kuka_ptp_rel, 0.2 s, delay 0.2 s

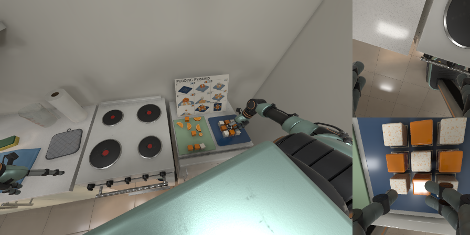R joints -17 63 79 79 -69 90, 345 -563 83, 3 19 -98, -25 -95 -19, 38, tips 0 -28 146, 12 27 147, -12 27 147. L joints 4 59 107 61 -102 105, 419 456 245, 0 0 -100, 0 -100 0, 126, tips 0 75 145, 12 -74 147, -12 -74 147. Torso joints 888. Base. Head -24 54. Camera 119 -31 791, 54 -24 -81, -41 -91 0

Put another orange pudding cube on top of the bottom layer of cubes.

R: PTP_REL {A1 6.39, A2 -10.40, A3 4.39, A4 -12.95, A5 -10.21, A6 4.18}
R: GRIP(38.0)
